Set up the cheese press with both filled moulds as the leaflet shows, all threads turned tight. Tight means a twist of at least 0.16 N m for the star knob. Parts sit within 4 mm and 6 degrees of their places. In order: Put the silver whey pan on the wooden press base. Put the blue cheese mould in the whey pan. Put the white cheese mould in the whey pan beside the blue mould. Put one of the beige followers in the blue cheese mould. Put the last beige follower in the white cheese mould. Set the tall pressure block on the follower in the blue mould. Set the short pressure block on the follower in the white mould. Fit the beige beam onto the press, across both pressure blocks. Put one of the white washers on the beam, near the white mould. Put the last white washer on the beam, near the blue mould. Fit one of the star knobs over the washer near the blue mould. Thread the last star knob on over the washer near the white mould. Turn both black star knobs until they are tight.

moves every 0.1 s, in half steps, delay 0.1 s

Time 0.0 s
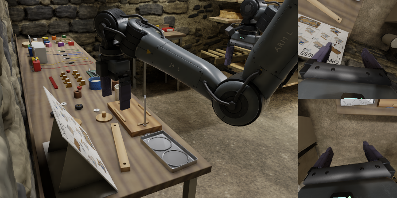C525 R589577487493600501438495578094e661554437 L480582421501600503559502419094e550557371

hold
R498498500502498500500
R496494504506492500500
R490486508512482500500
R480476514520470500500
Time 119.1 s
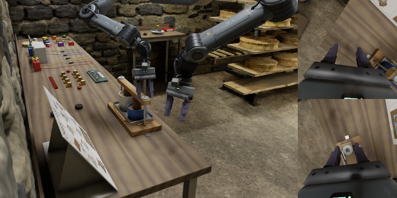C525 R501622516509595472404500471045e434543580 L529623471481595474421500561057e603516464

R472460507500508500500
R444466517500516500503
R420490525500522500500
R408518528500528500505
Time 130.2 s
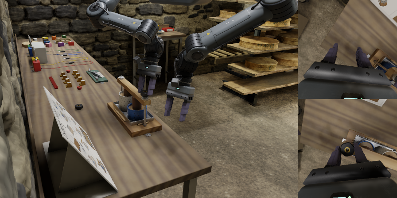C525 R500617517483595474416500555042e446539564 L529623471481595474421500561057e603516464

hold
hold
R500496500e502492494
R500498500500500500511e500488490
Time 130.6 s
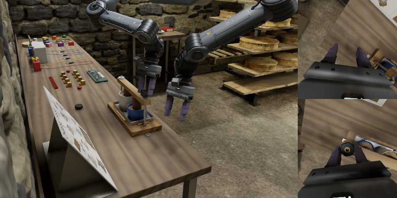C525 R500617517483595474416500555042e445538563 L529623471481595474421500561057e603516464

Re500490492
hold
hold
hold
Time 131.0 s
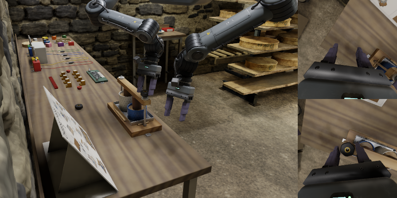C525 R500617517483595474416500555053e445536562 L529623471481595474421500561057e603516464

hold
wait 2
R500486500e500484488
R498468502e496462474
R486454508502504500500e481440468
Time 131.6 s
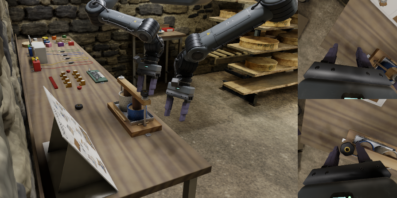C525 R500616517483595474416500555053e445535561 L529623472481595474421500561057e603516464

R468454519504506498503e468424475
R443480535504508498500e446424495
R425508549506512496500e434430515
R417520554508514494500e433438529
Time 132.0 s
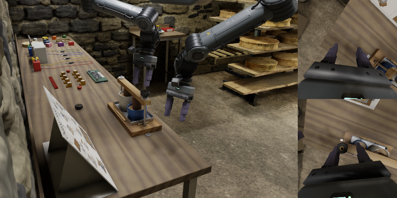C525 R493608521483596476419500558053e438520557 L529623471481595474421500561057e603516464

R417520552508514494500e433460547
R417522554508514494500e433484567
R419522553506512494500e435494579
R417524554506512494500e440492583
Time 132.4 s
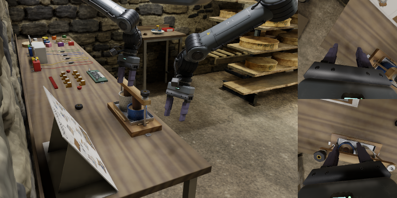C525 R472613535485598484426500568056e419510571 L529623471481595474421500561057e603516464

R419526553506514494503
R421528549506514494500
R421534549506512496504
R423540549504512496500
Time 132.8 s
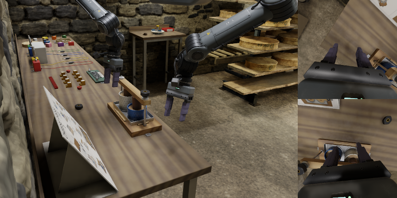C525 R456618545488599489433500574056e411509586 L529623471481595474421500561057e603516464

R425544549504512494505
R427548549504512494500
R427550545504512494500e491516568
R429550545504512494500e495516560
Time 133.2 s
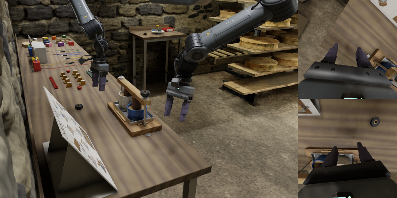C525 R439628556491599494440500580061e405510602 L529623471481595474421500561057e603516464

R429550545504512494500e497510548
R427550545504512494503
R429548545504512496500
R433546543502510496500
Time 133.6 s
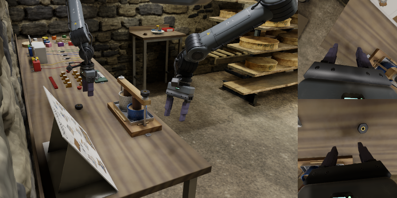C525 R423640566496600498448500585064e405514613 L529623471481595474421500561057e603516464

R439542539502510494500
R453532531502508496500
R468520519502504498500
R486510508500502500500
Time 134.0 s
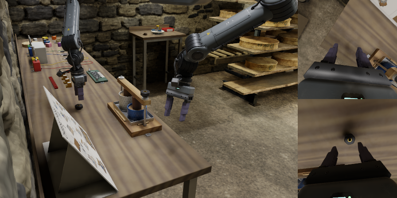C525 R409649574500600500454500589064e406517617 L529623471481595474421500561057e603516464

hold
hold
hold
hold
hold
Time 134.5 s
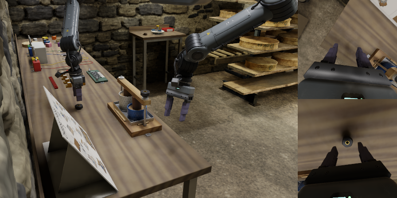C525 R408650575500600500455500589064e406518617 L529623471481595474421500561057e603516464

hold
R500516500
R500534500
R502550500
R502556498
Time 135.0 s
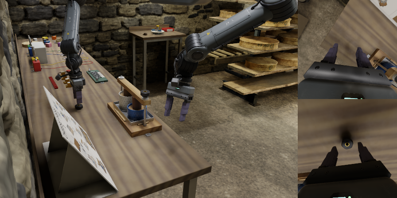C525 R407655575500600500455500589064e407520615 L529623471481595474421500561057e603516464

R502550500
R500536500
R498518500
hold
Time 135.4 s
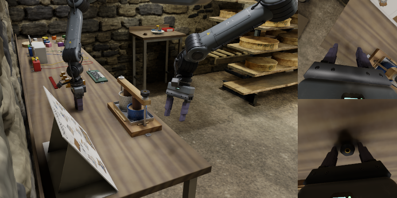C525 R408665575500600500455500589064e411528611 L529623471481595474421500561057e603516464

hold
R500500502500500500460
R500500500500500500460
R500500500500500500460
hold
R500500500500500500460
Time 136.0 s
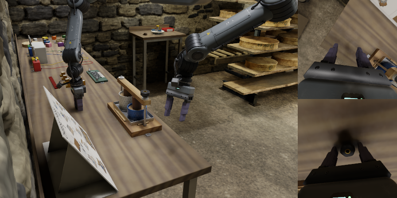C525 R408665575500600500455500589058e412529610 L529623471481595474421500561057e603516464

R500500502500500500460
R500500500500500500490
R500500500500500500490
R500500500500500500490
hold
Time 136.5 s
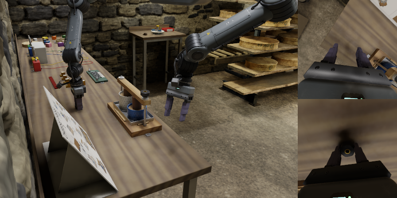C525 R407665575500600500455500589042e412529611 L529623471481595474421500561057e603516464

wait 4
R500486500
R500468500
R498442500
R500424498
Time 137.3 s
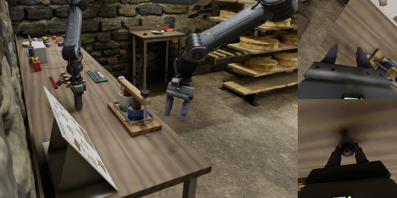C525 R408660575500600500455500589042e410526612 L529623471481595474421500561057e603516464

R500418500
R500422500
R500438498
R500460498
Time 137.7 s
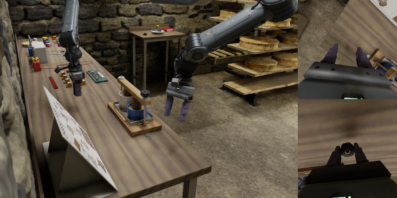C525 R407641575499600499455500589042e404513622 L529623471481595474421500561057e603516464

R502482500
hold
R500500500
hold
B500500499
B498504494
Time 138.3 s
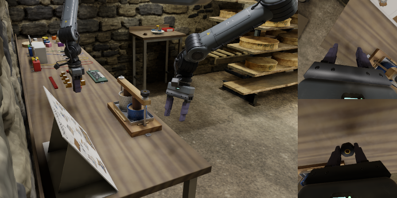C525 R408639575500600500455500589042e404511623 L529623471481595474421500561057e603516464

B494511485
B490520474
B486528464
B483535454
